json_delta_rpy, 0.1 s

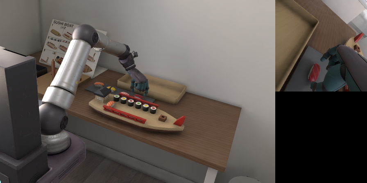R 652 -61 51, 0 0 -100, -2 -100 0, 39, tips 15 10 124, 15 84 125, 7 44 74, -10 40 66, -21 39 60. Base. Camera -534 -589 721, 81 37 -46, 46 -88 10

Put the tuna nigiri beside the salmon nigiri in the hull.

{"arm": {"position": {"x": 0.1, "y": 0.1, "z": 2.1}, "rotation": {"roll": 0.1, "pitch": -0.2, "yaw": 0.5}, "grip": 0.32, "thumb": {"thumb_x": 0.0, "thumb_y": 5.4, "thumb_z": 0.0}, "index": {"index_x": 0.0, "index_y": -5.9, "index_z": 0.0}}}
